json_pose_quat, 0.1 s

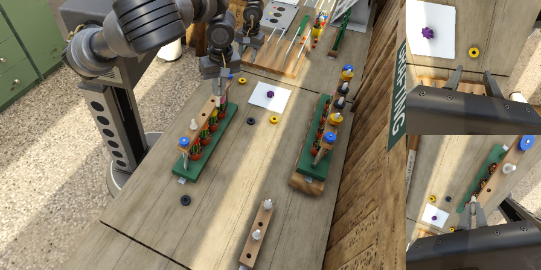R 428 -159 256, 1 0 -100, -82 -58 0, 11. L 459 218 121, 0 0 -100, -97 25 0, 48. Camera 570 -797 847, -18 60 -78, 96 29 0
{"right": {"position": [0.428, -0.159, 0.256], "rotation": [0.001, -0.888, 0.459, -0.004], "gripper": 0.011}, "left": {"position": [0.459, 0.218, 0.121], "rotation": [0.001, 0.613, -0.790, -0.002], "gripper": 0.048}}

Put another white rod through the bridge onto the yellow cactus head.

{"right": {"position": [0.407, -0.129, 0.259], "rotation": [0.001, -0.888, 0.459, 0.001], "gripper": 0.000}}
